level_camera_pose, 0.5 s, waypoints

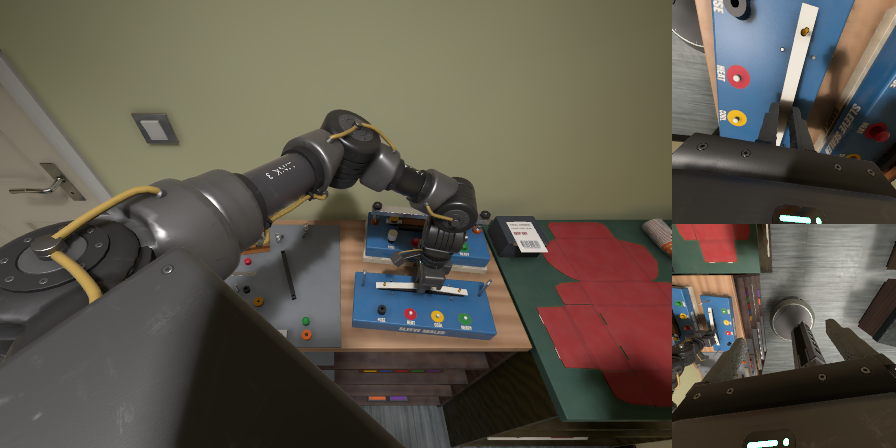R 427 237 -16, 0 100 0, 23 0 -97, 110. L 219 674 383, 0 100 0, 10 0 100, 16. Head 40 49. Camera 1603, 0 75 66, 100 0 0
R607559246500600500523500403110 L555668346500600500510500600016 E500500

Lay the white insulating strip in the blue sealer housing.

L555671346500600500510500600010
